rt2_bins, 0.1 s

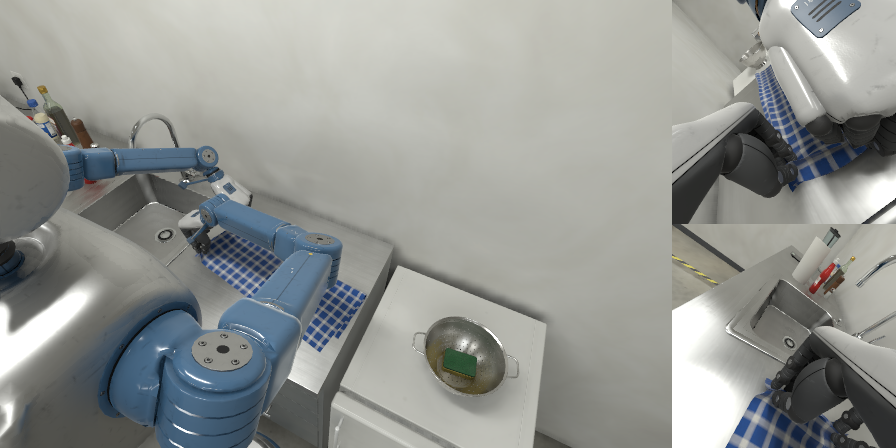R 574 365 96, 0 1 -100, 12 99 1, 0, tips 19 46 176, 32 64 176, 4 65 176, -14 61 79, -31 60 72. L 726 319 95, -1 -1 -100, 12 99 -1, 0, tips 25 -48 176, 33 -69 178, 8 -66 176, -14 -61 80, -31 -60 72. Camera -10 -437 1149, 63 29 -72, 45 -89 3

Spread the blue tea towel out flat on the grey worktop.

0 128 129 124 128 128 128 255 128 128 128 128 128 128 128 128 128 128 128 128 128 128 128 128 129 124 128 128 128 255 128 128 128 128 128 128 128 128 128 128 128 128 128 128 128
